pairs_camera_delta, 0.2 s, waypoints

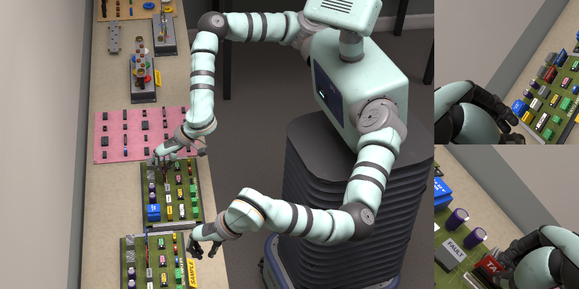R -154 73 1845, -9 75 66, -99 1 -15, 0, tips 13 36 104, 20 45 105, 5 46 105. L -26 246 1423, 0 74 67, 99 9 -10, 10, tips 13 -28 105, 18 -51 105, 4 -51 106. Base. Camera 2160, 0 -74 -67

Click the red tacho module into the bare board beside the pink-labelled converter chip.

R: position x=+1 y=+4 z=+4 rotation rx=+0.1 ry=-0.5 rz=+0.6 thumb thumb_x=+2 thumb_y=+11 thumb_z=-4 index index_x=-2 index_y=-6 index_z=-2 middle middle_x=+0 middle_y=-6 middle_z=-3 | L: position x=+0 y=+0 z=+0 grip=-1 index index_x=+0 index_y=+0 index_z=+1 middle middle_x=+0 middle_y=+0 middle_z=+0 | base forward=+0 left=+0 turn_left=+0.0
